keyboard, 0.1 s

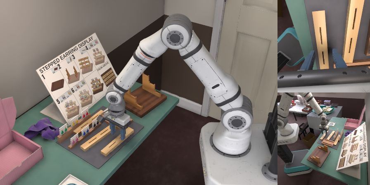R -96 1061 1102, 0 100 0, -79 0 62, 46. Base. Camera 1111, 0 60 80, 100 1 0

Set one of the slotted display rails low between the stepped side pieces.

> f1 s1
